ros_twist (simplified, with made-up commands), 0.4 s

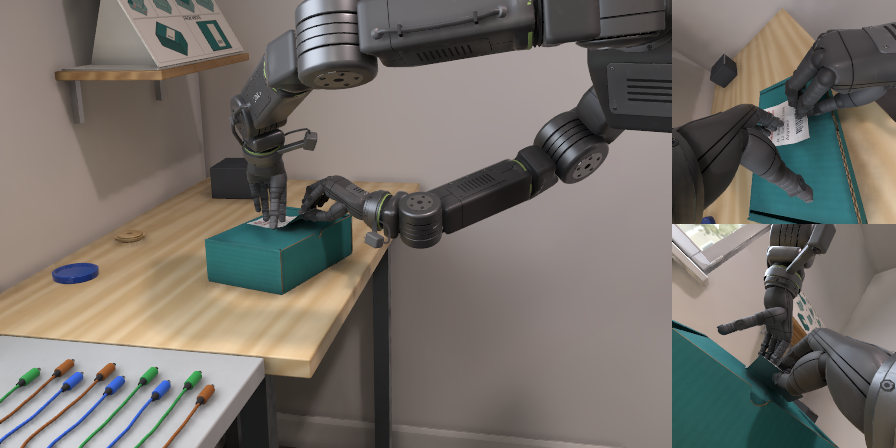R 600 113 879, 85 14 -50, 50 8 86, 0, tips 13 34 104, 17 42 105, 3 43 103, -10 39 102, -23 41 92. L 624 162 873, -9 13 -99, -59 79 16, 81, tips 13 11 103, 17 -89 104, 3 -91 105, -11 -90 102, -24 -87 86. Base. Camera -226 1079 1221, 60 -75 -28, -79 -61 -3

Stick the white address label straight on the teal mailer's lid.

right_twist: {linear: {x: 0.012, y: 0.000, z: 0.010}, angular: {x: -0.03, y: 0.25, z: -0.02}}
right_gripper: {position: 0.000}
right_thumb: {thumb_x: -0.003, thumb_y: -0.023, thumb_z: 0.009}
right_index: {index_x: 0.001, index_y: 0.018, index_z: 0.008}
right_middle: {middle_x: -0.001, middle_y: 0.008, middle_z: 0.003}
right_ring: {ring_x: -0.001, ring_y: 0.005, ring_z: 0.001}
right_little: {little_x: 0.000, little_y: 0.000, little_z: 0.000}
left_twist: {linear: {x: 0.000, y: 0.000, z: 0.000}, angular: {x: 0.00, y: 0.00, z: 0.00}}
left_gripper: {position: 0.081}
left_thumb: {thumb_x: 0.000, thumb_y: 0.000, thumb_z: 0.000}
left_index: {index_x: 0.001, index_y: -0.003, index_z: 0.000}
left_middle: {middle_x: 0.003, middle_y: 0.003, middle_z: 0.001}
left_ring: {ring_x: 0.000, ring_y: 0.000, ring_z: 0.000}
left_little: {little_x: 0.000, little_y: 0.000, little_z: 0.000}
cmd_vel: {linear: {x: 0.000, y: 0.000}, angular: {z: 0.000}}
